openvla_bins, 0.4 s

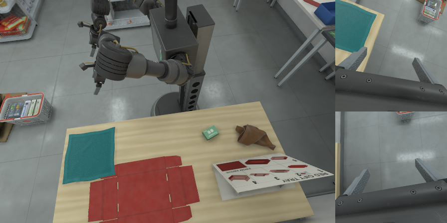R -501 -414 1042, -53 52 67, -27 -85 44, 110. L -404 -152 885, -53 52 67, -27 -85 44, 110. Base. Camera 995, -2 -45 -89

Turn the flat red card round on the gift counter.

128 128 128 128 128 128 255 128 128 128 128 128 128 255 221 128 128
